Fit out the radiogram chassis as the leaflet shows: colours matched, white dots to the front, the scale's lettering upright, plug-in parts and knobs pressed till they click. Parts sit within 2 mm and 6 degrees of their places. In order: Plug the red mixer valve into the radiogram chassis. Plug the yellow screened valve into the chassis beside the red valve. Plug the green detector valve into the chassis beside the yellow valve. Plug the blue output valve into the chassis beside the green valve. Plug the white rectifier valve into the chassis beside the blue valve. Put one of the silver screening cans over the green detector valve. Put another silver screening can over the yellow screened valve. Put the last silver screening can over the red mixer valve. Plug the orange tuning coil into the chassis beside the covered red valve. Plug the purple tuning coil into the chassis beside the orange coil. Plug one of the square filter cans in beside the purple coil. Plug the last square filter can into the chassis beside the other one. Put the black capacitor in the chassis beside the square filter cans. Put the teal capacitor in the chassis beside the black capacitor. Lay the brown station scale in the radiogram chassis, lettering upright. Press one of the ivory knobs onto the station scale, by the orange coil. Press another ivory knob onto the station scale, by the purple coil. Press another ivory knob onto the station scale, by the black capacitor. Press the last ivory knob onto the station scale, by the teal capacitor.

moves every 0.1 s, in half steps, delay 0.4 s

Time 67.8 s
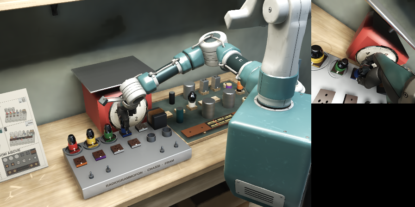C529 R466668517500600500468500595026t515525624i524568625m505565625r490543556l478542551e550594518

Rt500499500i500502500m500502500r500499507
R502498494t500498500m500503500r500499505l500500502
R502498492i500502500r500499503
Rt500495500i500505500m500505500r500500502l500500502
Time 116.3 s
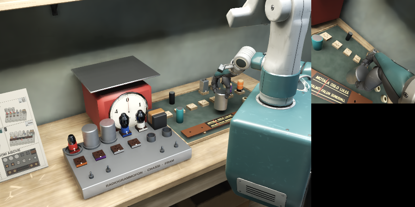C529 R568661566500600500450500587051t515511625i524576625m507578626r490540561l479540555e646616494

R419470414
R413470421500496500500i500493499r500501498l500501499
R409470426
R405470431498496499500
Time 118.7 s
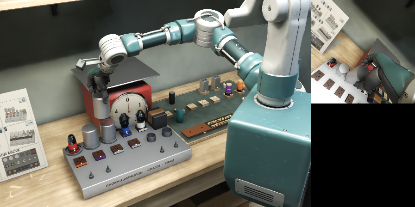C529 R446626499501600499440501580051t515511625i524576625m506578625r490543556l478541551e540573508

R466598488
R492616498
R502616499
R505594497e493546502
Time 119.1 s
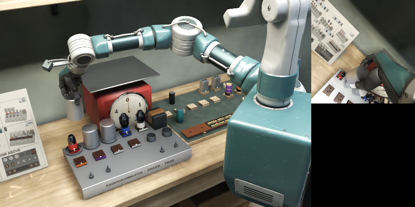C529 R424625492501600499438501579051t515511625i524576625m506578625r490543556l478541551e521575494

R504568495
R502534494
hold
hold
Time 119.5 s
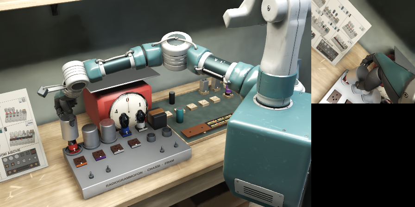C529 R420646492500600500438501579051t515511625i524576625m506578625r490543556l478541551e516587492

Rt499514498i499494499m501493498
hold
hold
hold
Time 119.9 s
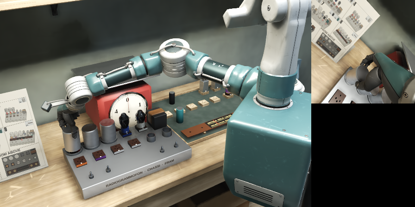C529 R420656491500600500438500579051t515511625i524576625m506578625r490543556l478542551e516591492

R503498497
hold
R502498499t502514499
hold
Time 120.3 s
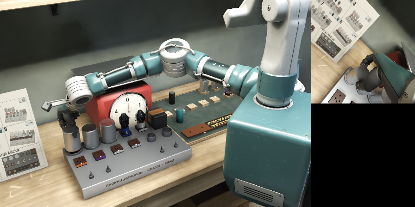C529 R420656491500600500439500579051t513511624i524576625m507578625r490543556l478541551e516591492

hold
hold
hold
hold
hold
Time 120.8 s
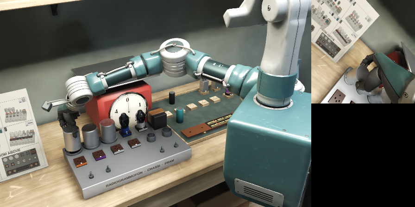C529 R420656492500600500439500579051t514511624i524576625m507578625r490543556l478541551e516591492

hold
R499504496502498499500
R497510495505498497500
R497514495
R499514496
R501510496
hold
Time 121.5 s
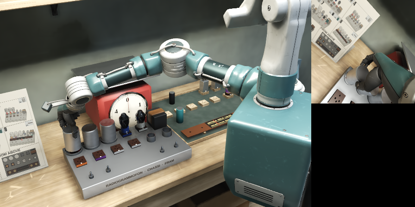C529 R420656491501600501438500578051t514511624i524576625m507578625r490543556l478541551e516591492

hold
hold
R501502498
R502506499t501511500i499496500m500494499
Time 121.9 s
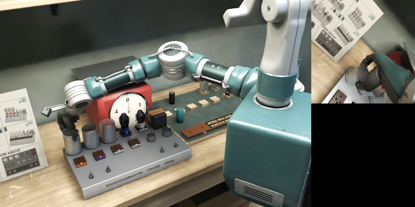C529 R419659491501600502438499578051t515511624i524576625m507578625r490543556l478541551e515593491

R503506497t500504500i500499500m500498500
Rt500499500i500501500m500501500
Rt500499500i500501500
Rt500498500i500502500m500502500
R501500498t500498500i500502500m500502500
Rt500495500i500507500m500506500r500499501l500499501
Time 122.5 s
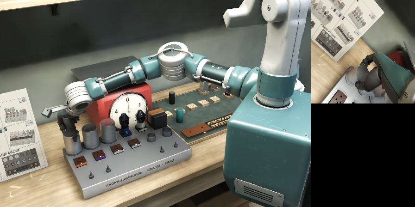C529 R419660491501600502438499578052t515510624i524576626m507578625r490543556l478541551e515594491

Rt500497500i500507500r500499502l500499504
Rt500499500r500498506l500499503
Rt500502500i499502500m499501500r500499504l501499506
R501494496r500499507l501499504
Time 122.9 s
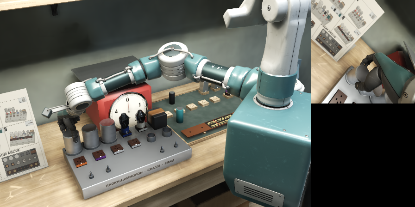C529 R420660491501600502438499578057t515508624i524579625m507580625r490543556l478542551e515594491

R501466496t500502500r500499505l501499504
R506436500t500503500i500497500m500497500r500499504
R531418507t500508500i500492500m500492500e526450524
R561426511t500501500i501500500m500499500e551446546
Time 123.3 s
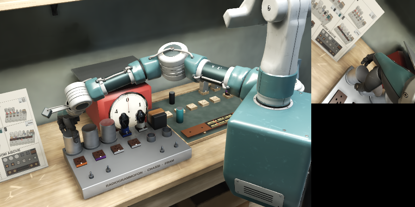C529 R419660491501600502438499578065t515506624i524585626m507585625r490541561l478540555e515594491

R591454518500498500500t500506500i500498500m500498500r500500499l500500499e571458564
R610488524498496499500t500501500i500497500m500498500r500500501l500500501e585474573
R619506526499496498500t500504500m500495500
R620510524499496498500t500504500i500495500m500495500r500500501l500500501
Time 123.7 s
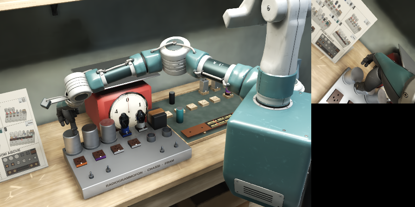C529 R421650492501600502438499578058t515510624i524582626m506582625r490540566l479539559e517588493

R616510523499496498500t500504500
R618510524498496499500t500501500m500499500e604500551
R618510524498496499500t500506499i500496499m500497499r500500498l500500498e608500544
R618510524498496499500t500501500i500499500m500499500r500500499l500500499
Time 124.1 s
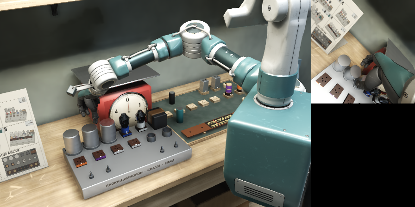C529 R442645497500600502436499577050t515513624i524579626m506579625r490540566l479539560e534580507

R616510523499496498500t500506499i500497499m500497499
R616508523501496498500t500499500i500502500m500501500r500500501
R616508523501496498500
R616508523500496500500m500502501
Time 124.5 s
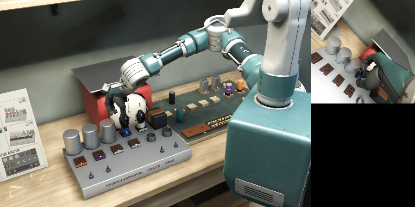C529 R465647502500600502434499575043t515517624i524575625m506576625r490540566l478539560e556580518

R616508523500496500500
R616508523498496499500
R616508525499496498500
R614508525501496498500
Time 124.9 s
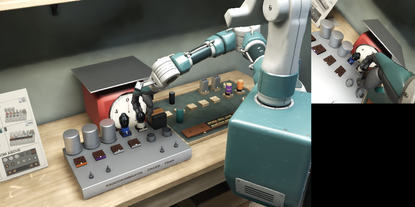C529 R489649508500600502432499573040t515520624i524575625m506575625r490540566l478539559e581585523

R613506527501496498500
R612506530500496500500e637582415
R612508537500496500500e625582401
R609510542500496500500e605576395
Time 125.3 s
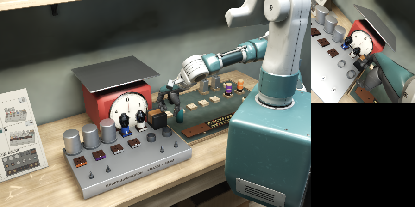C529 R513651514500600501430500571042t515519624i524576625m506576625r490540566l478539559e610595520

R606510550501496498500e586558398
R604510557501496498500e567544405
R600508564e551530419
R596508572501496498500e535522437
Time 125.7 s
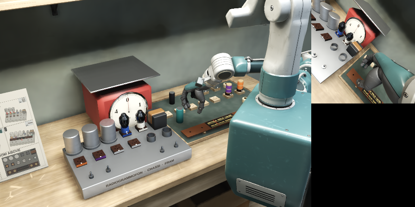C529 R536652520500600501428500569042t515519624i524576625m506576625r490540566l478539559e637610504

R588510578e523514457
R585510581501496498500e511508476
R582510584501496498500e505504489
R581510586501496498500e499502502
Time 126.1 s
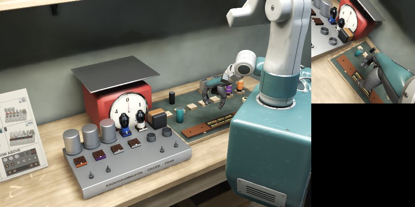C529 R558655532500600500426500567042t515519624i524576625m506576625r490540566l478539559e652620485

R581510586e495500509
R579508585501496498500e488500521
R579508587e483498529
R579508587501496498500e479496536
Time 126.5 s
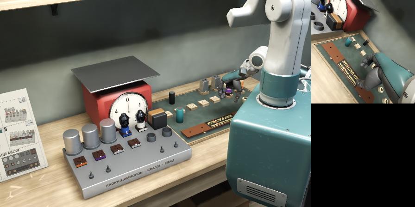C529 R576656548500600500424500565042t515519624i524576625m506576625r490540566l478539559e655622479

R581510586501496498500e475490543
R581508586e468486551
R580508584501496498500e460484557
R576506582
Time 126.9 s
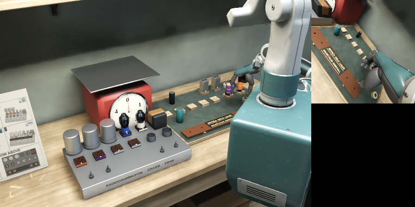C529 R592658566500600500422500563042t515519624i524576625m506576625r490540566l478539559e653622482

R564506566501496498500
R546504549
R524500524
R509498505
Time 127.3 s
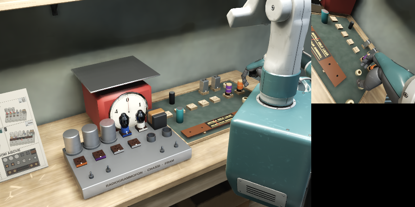C529 R609660584500600499420500560042t515519624i524576625m506576625r490540566l478539559e647620492

hold
hold
hold
hold
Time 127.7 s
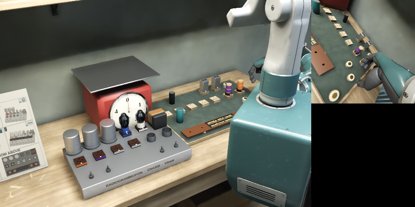C529 R619662595500600499419500559042t515519624i524576625m506576625r490540566l478539559e639615501

R497500497
R495500494
R495498494
hold
hold
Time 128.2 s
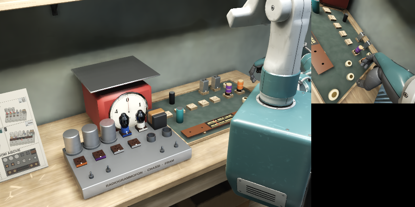C529 R619662595500600500419500559042t515519624i524576625m506576625r490540566l478539559e640615501

hold
B498498503
B493492510
B485482521
B477473532
